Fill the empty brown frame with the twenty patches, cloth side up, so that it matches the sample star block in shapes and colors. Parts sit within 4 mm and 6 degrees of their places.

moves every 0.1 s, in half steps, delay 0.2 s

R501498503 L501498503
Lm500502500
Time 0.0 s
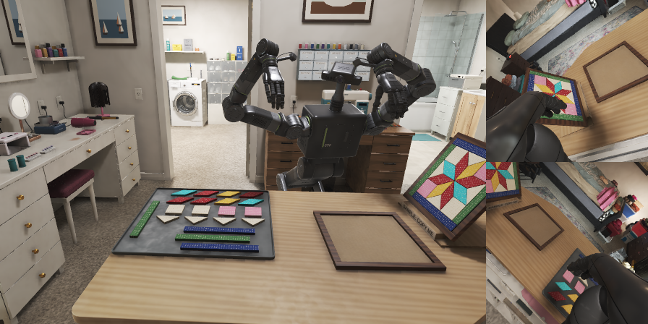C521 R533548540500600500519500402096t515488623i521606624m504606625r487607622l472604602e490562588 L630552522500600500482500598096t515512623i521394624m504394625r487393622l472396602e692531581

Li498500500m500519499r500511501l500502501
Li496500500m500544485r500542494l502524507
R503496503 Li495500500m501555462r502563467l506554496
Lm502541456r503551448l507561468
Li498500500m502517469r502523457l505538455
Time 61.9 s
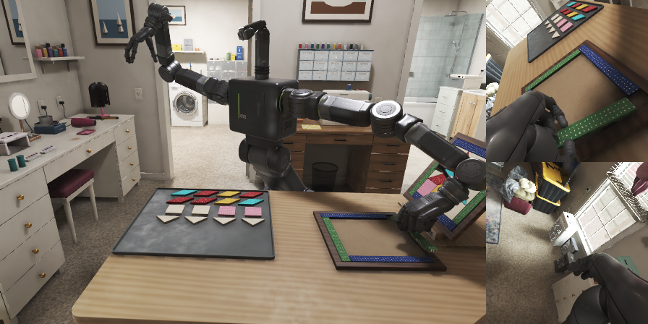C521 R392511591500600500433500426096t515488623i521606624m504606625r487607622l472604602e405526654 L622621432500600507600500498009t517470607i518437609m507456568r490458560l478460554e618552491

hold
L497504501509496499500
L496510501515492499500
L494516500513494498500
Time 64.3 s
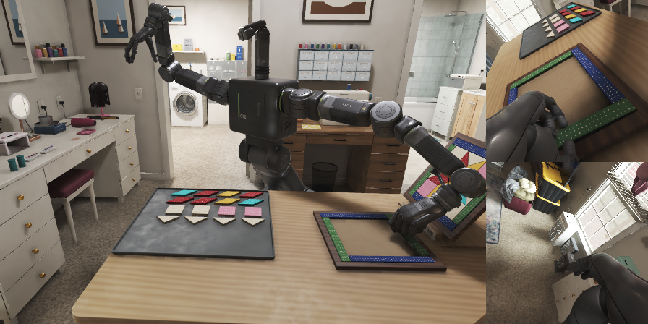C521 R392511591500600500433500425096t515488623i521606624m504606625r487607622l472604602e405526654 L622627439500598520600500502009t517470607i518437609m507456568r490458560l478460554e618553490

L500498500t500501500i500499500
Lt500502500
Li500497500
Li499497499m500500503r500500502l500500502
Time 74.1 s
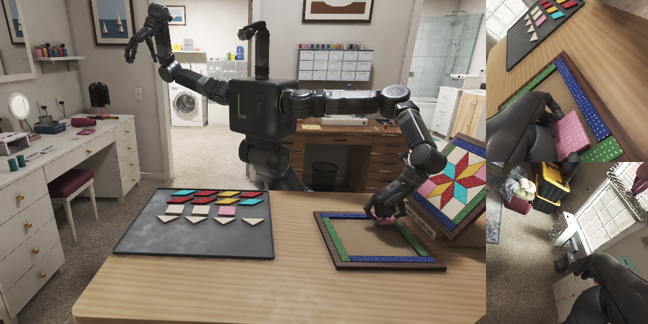C521 R392511591500600500433500426096t515488623i521606624m504606625r487607622l472604602e404526654 L613623452513599500599487499033t516487610i515421611m507456565r490459558l478459552e635542518

hold
L496498499
L494498500
hold
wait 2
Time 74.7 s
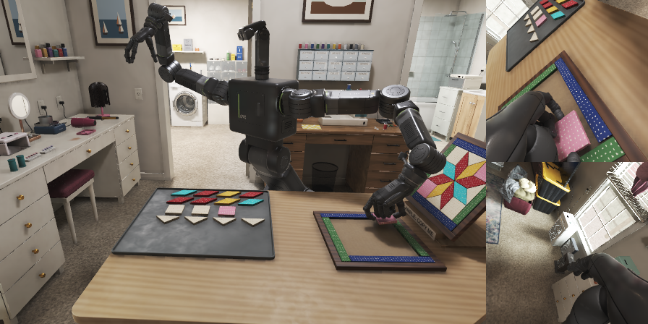C521 R392511591500600500433500426096t515488623i521606624m504606625r487607622l472604602e404526654 L612623452513599500599487499033t516487610i515421611m507456565r490459558l478459552e635542518

L500502500
L499508502502498501500
L497512501
L498512499
L498510499
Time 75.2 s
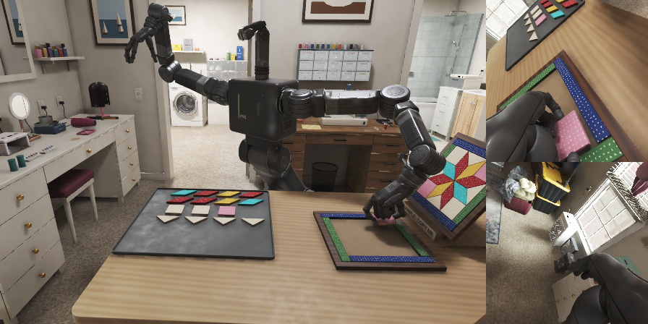C521 R392511591500600500433500426096t515488623i521606624m504606625r487607622l472604602e404526654 L612625452513599501599487500033t516487610i515421611m507456565r490459558l478459552e635542518

L498506499
L497504501
L497502503
L497500503
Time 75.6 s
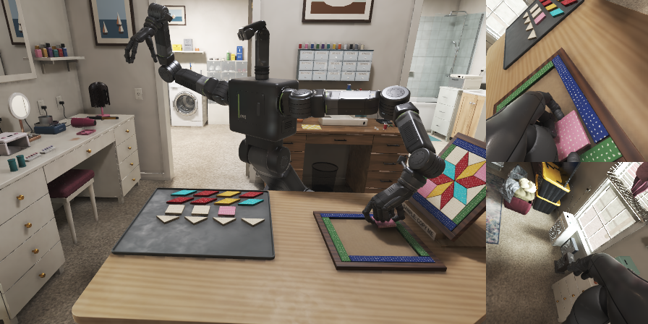C521 R392511591500600500433500426096t515488623i521606624m504606625r487607622l472604602e404526654 L612627453513599501599487500033t516487610i515421611m507456565r490459558l478459552e635543517

L499500502t500497500i501503499r500499500
L499498502t500499500i500501500
Lt500501501i500500501r500501500
L498492499t500501502i500499503r500501500
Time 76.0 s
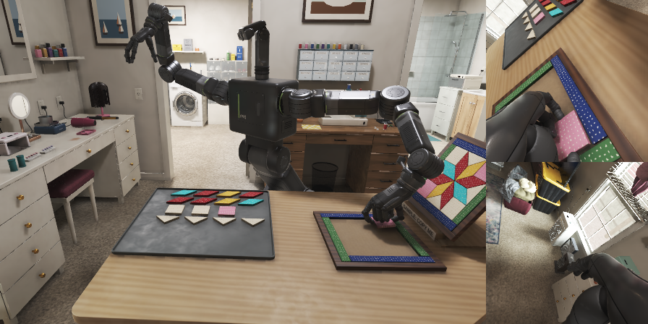C521 R392511591500600500433500426096t515488623i521606624m504606625r487607622l472604602e404526654 L612627453513599501599487500034t515487611i515420611m507456565r490458558l478459552e635543517

L500492500t500502504i500498504
L502494501t499501503i500498504
L504496499t500501502m500500501r500500501l500500501
L504498499t500501501i500499501m500501505r500500503
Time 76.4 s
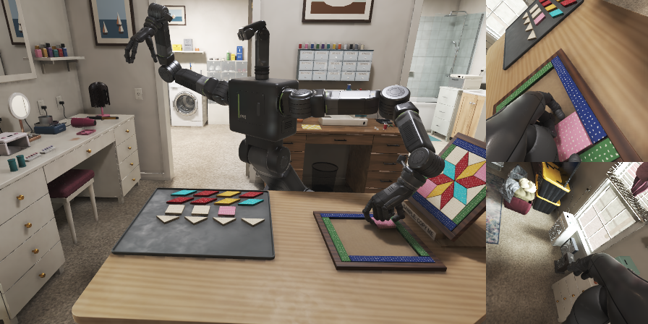C521 R392511591500600500433500426096t515488623i521606624m504606625r487607622l472604602e404526654 L613626453513599501599487500037t515489614i515418615m507456565r490459558l478459552e635543518

L503498499m500500506r500500504l501502505
Lm500500505
Lr500500502
Lr500500502
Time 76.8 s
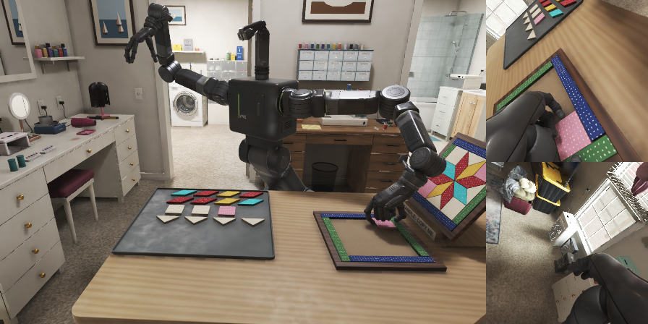C521 R392511591500600500433500426096t515488623i521606624m504606625r487607622l472604602e404526654 L614626453513599501599487500038t515490615i515416616m507456572r490459562l479461557e635543518

Ll500500501
L498498499r500501501
L498490499
L494480500m500500503r500501503l500500502
L485470501t500500499i500501499r500500502
L470464503
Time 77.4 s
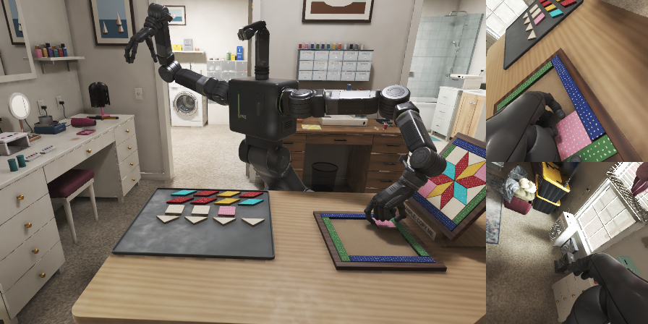C521 R392511591500600500433500426096t515488623i521606624m504606625r487607622l472604602e404526654 L614625453513599500599487500038t515490615i515416616m507456572r490460564l479461558e636542519

L444464503i500500499
L420470506499500502500e503498505
L398478509
L385484511501502504500
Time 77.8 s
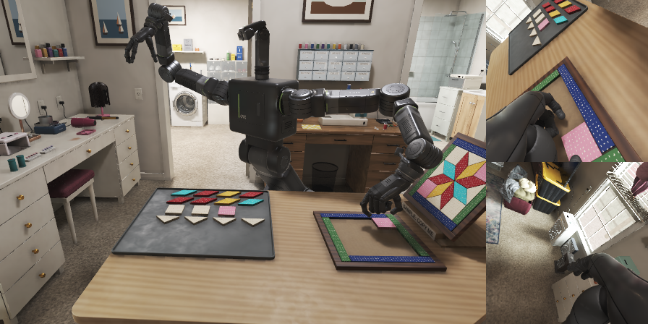C521 R392511591500600500433500426096t515488623i521606624m504606625r487607622l472604602e404526654 L606618454513599500599487500038t515490614i515417615m507456574r490460566l478461559e636540520

L381492512501502504500
L379496509
L381498512499500504500
L381498512501500504500
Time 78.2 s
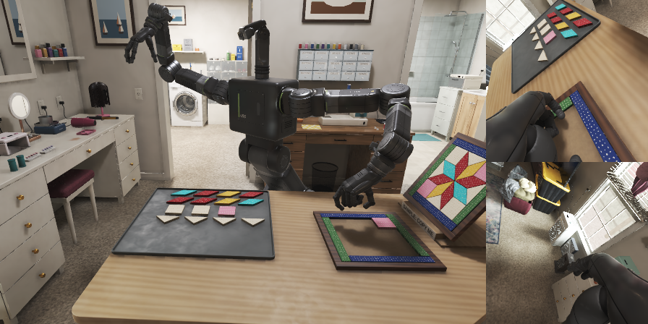C521 R391511591500600500433500426096t515488623i521606624m504606625r487607622l472604602e404526654 L583616456510599500599490499038t515490614i515417615m507456574r490460566l478461559e634540515

L381498512501500504500
L381500510
L379500511499502504500
L381498512499502504500
